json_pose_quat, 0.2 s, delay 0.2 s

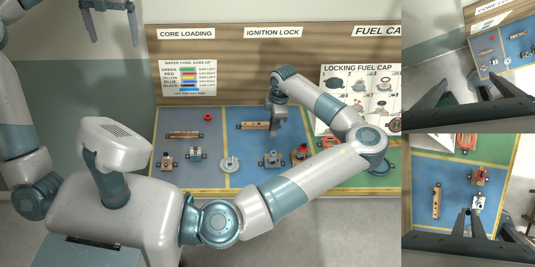R 582 -368 146, 1 0 -100, -98 -18 -1, 16. L 560 173 501, 0 0 -100, 0 -100 0, 128. Base. Camera -317 -287 1133, 64 14 -75, 19 -98 -2
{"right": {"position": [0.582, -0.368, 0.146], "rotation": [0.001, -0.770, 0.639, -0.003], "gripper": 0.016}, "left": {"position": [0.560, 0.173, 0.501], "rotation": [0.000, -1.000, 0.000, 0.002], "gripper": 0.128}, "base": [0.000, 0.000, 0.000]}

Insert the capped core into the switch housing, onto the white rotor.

{"right": {"position": [0.536, -0.384, 0.138], "rotation": [-0.002, -0.770, 0.639, 0.001], "gripper": 0.000}, "left": {"rotation": [0.000, -1.000, 0.000, 0.001]}}
